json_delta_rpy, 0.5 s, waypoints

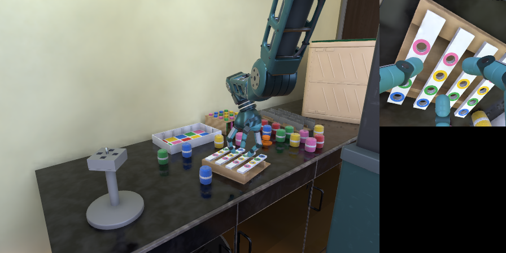R 440 -131 101, 17 6 -98, 93 32 17, 51, tips 0 -34 153, 29 17 153, -29 17 153. Base. Camera -229 389 475, 86 -40 -32, -43 -90 -4

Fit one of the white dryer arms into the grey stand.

{"arm": {"position": {"x": -13.3, "y": -21.1, "z": -50.6}, "rotation": {"roll": 0.0, "pitch": 0.0, "yaw": 1.4}, "thumb": {"thumb_x": 0.0, "thumb_y": -0.5, "thumb_z": -0.5}, "index": {"index_x": 0.4, "index_y": 0.0, "index_z": 0.1}, "middle": {"middle_x": -0.4, "middle_y": 0.0, "middle_z": 0.1}}, "base": {"forward": -0.1, "left": 0.0, "turn_left": 0.0}}
